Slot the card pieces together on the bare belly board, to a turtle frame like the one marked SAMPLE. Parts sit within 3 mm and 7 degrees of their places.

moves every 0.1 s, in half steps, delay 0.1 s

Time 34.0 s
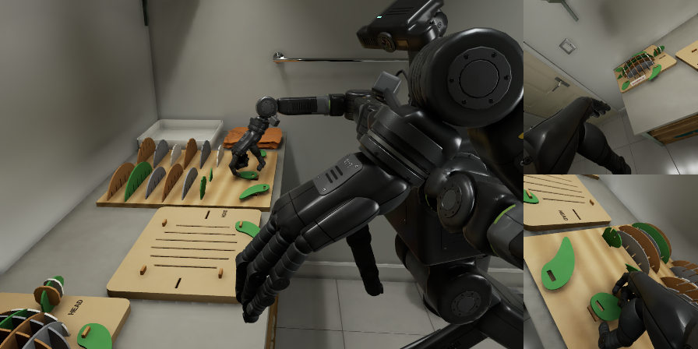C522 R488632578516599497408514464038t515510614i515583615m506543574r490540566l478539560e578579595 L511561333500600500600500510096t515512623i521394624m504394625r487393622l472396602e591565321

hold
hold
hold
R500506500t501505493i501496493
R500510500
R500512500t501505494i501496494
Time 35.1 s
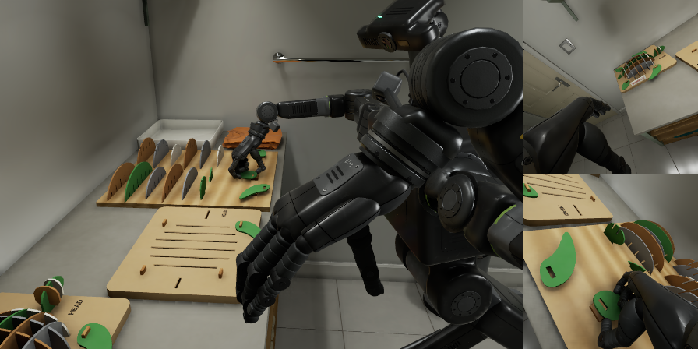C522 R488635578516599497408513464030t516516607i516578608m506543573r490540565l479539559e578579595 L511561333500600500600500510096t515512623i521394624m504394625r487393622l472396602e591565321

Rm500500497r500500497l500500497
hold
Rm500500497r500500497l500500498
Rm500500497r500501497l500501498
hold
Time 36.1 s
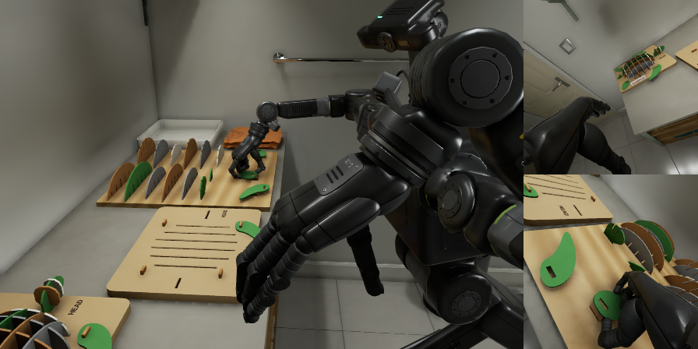C522 R488635578516599497408514464029t516517607i516578608m506544565r490541558l478541553e578579595 L511561333500600500600500510096t515512623i521394624m504394625r487393622l472396602e591565321

R497438462498476501500t500503499i501495498r499501499
R496456441498466501500
R495478432498460501500
R496494434498460501500t500503500
R496498434498458501500
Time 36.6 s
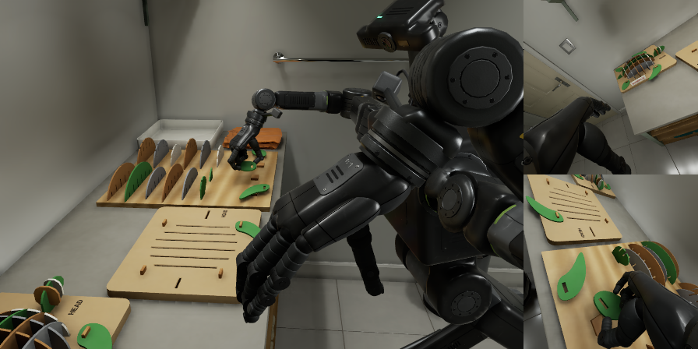C522 R487623568515599499417512446028t516518607i516578608m506544564r490542557l478542552e575578595 L511561333500600500600500510096t515512623i521394624m504394625r487393622l472396602e591565321

R496500434497460502500
R496500431497460502500
R497500432497460502500
R497498432498458504500
R496500434498460504500
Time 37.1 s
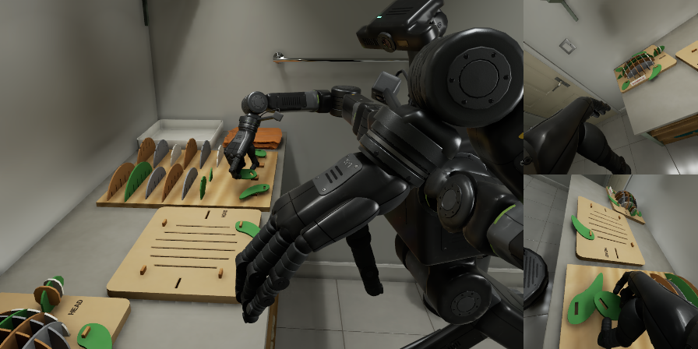C522 R487624552513599502441510420029t516517607i516578608m506544564r490542557l478542552e565576595 L511561333500600500600500510096t515512623i521394624m504394625r487393622l472396602e591565321

R496500434498460501500
R496500434498460501500
R496498434497458502500e445482489
R499498434497458502500e442478485
R499498434497460502500
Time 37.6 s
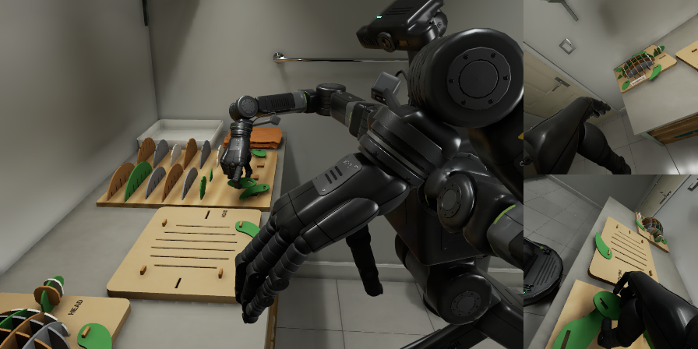C522 R485624534509599505475507403029t516517607i516578608m506544564r490542557l478542552e550572592 L511561333500600500600500510096t515512623i521394624m504394625r487393622l472396602e591565321

R499500434498460501500
R496500434497460502500
R496500434498460504500
R497500435498460504500
R497498435498460501500
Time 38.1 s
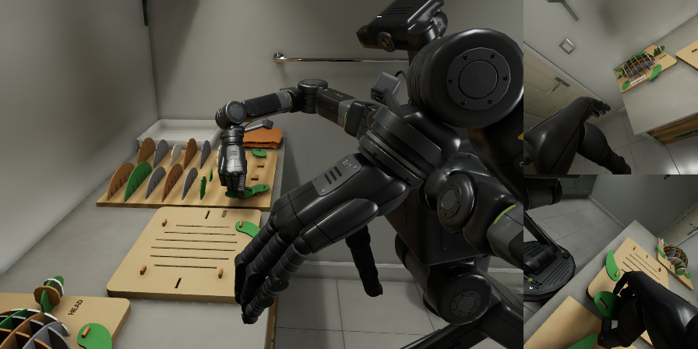C522 R485624519506600506506506400029t516517607i516578608m506544564r490542557l478542552e538570587 L511561333500600500600500510096t515512623i521394624m504394625r487393622l472396602e591565321

R497498435498460501500
R499498434497460502500
R499500434496458501500e436492450
R497500435496460498500e433492443
R495498436499460498500e435496439
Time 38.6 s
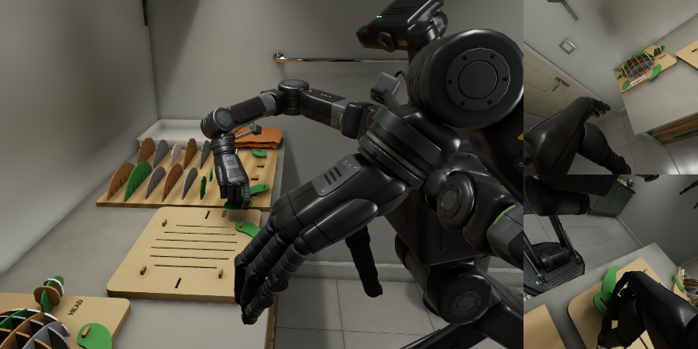C522 R484624502502600505540504409029t516517607i516578608m506544564r490542557l478542552e522568576 L511562333500600500600500510096t515512623i521394624m504394625r487393622l472396602e591565321

R497498435497460500500e438500436
R499498434497460500500e443498433
R500500436496460498500e446500430
R498498437497458500500
R498500437497458500500
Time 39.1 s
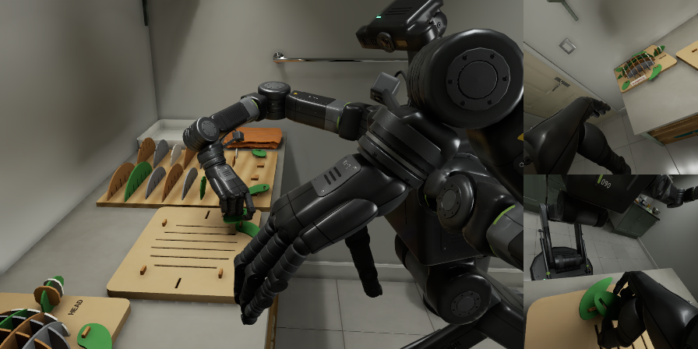C522 R483624486502600504569502428029t516517607i516578608m506544564r490542557l478542552e507567560 L510561333500600500600500510096t515512623i521394624m504394625r487393622l472396602e591565321

R498498437497460500500
R498500437496460498500
R498498437499460498500e465502412
R497498435499460498500e468500406
R497498435497460500500e473498403
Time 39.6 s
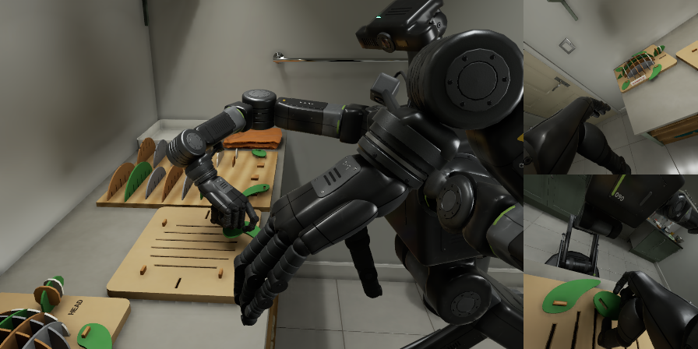C522 R482624470502600503590499456029t516517607i516578608m506544564r490542557l478542552e496569541 L510562333500600500600500510096t515512623i521394624m504394625r487393622l472396602e591565321

R497500435497458500500
R498498437497460500500
R498498437497460500500
R498498437497460500500
R499500434497458500500
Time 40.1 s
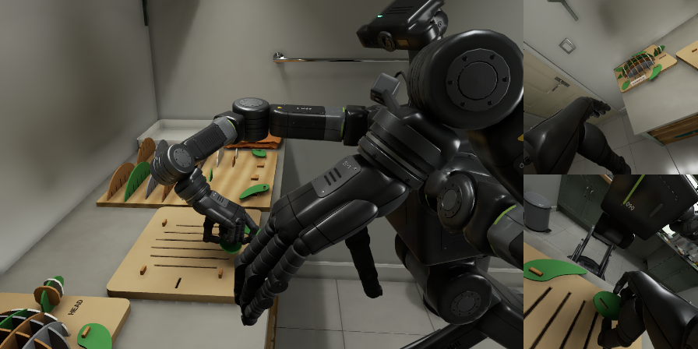C522 R481624452503600502600497493029t516517607i516578608m506544564r490542557l478542552e492571512 L510562333500600500600500510096t515512623i521394624m504394625r487393622l472396602e591565321

R497500435497458500500e509502391
R500510443497464500500e513504399
R500526456498472501500
R500530473498482501500
R500518490
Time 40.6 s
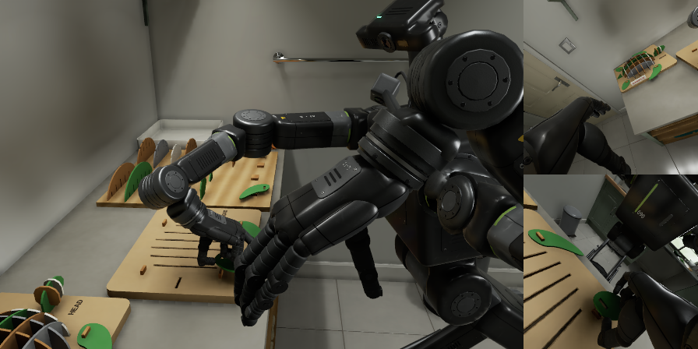C522 R480627438504600501598496521029t516517607i516578608m506544564r490542557l478542552e494572493 L511562332500600500600500510096t515512623i521394624m504394625r487393622l472396602e591565321

R500504500500498500500
hold
hold
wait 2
R502498503
R505498504
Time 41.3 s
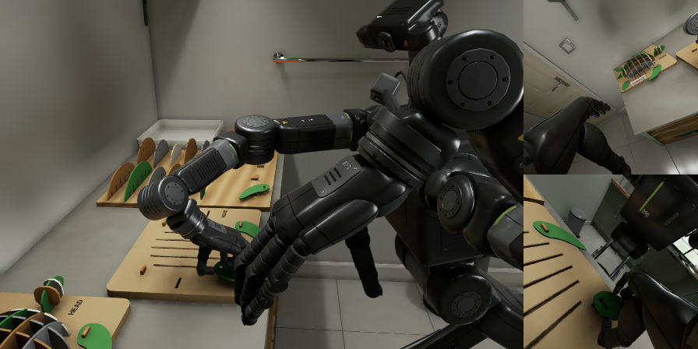C522 R480629436504600501597496525029t516517607i516578608m506544564r490542557l478542552e495574490 L511562333500600500600500510096t515512623i521394624m504394625r487393622l472396602e591565321

hold
hold
hold
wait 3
R500498503503496500500
R500500503506492498500
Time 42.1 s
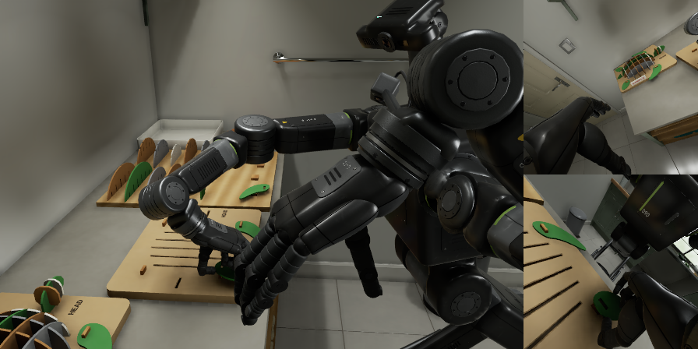C522 R480629437504600501597496525029t516517607i516578608m506544564r490542557l478542552e495574491 L510562333500600500600500510096t515512623i521394624m504394625r487393622l472396602e591565321

R500504503508492497500
R500506503509492496500
R500504503509490496500e516494461
R500502503508492497500e516482461
hold
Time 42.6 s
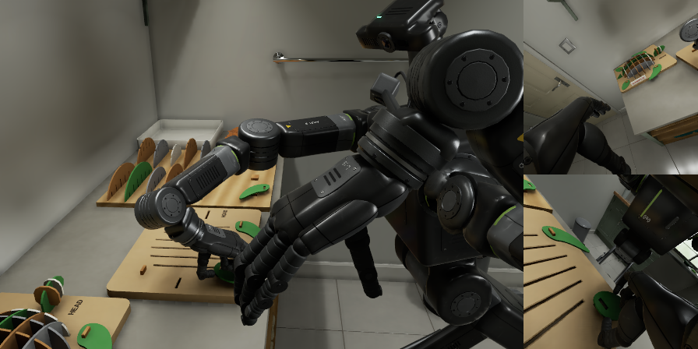C522 R480631437507599509594491533029t516517607i516578608m506544564r490542557l478542552e498573482 L510562333500600500600500510096t515512623i521394624m504394625r487393622l472396602e591565321

R501498502501498502500
hold
hold
hold
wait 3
R502502503
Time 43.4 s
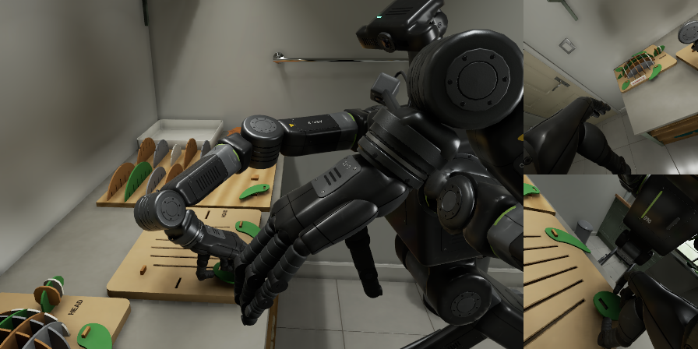C522 R480631437506599510594491533029t516517607i516578608m506544564r490542557l478542552e498573481 L511562333500600500600500510096t515512623i521394624m504394625r487393622l472396602e591565321

R502506503
R504510502
R504512502
R502510503
R502508503
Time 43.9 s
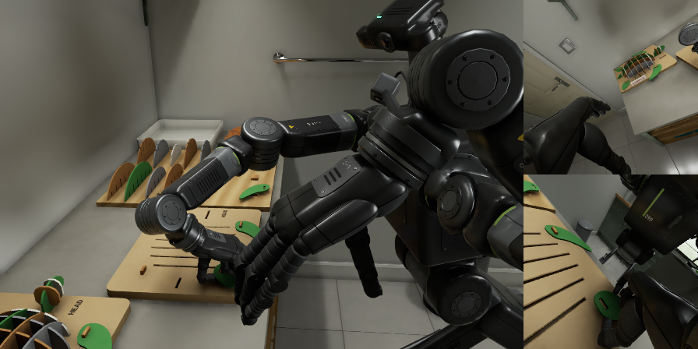C522 R480633437506599510594491533029t516517607i516578607m506544564r490542557l478542552e498574481 L510562333500600500600500510096t515512623i521394624m504394625r487393622l472396602e591565321

hold
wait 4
Rt499502500i500497499
R501498502t499500500i500499500
R501496502t500499500i500501501
Rt500498500i500502502
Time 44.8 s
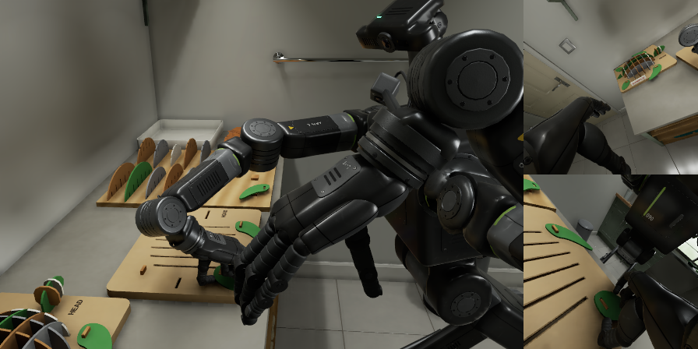C522 R480634437506599509594491533029t516517607i516578607m506544564r490542557l478542552e498574481 L510562333500600500600500510096t515512623i521394624m504394625r487393622l472396602e591565321

R504492502t500497502i499503504
R502486503t499496504i499504505
R502466503t499493509i499505508m500499504r500499504l500499502
R502448509499502498500m500499507l501498505e501460504
R506440532500514500500t500497505m500499507l500499504e484454549
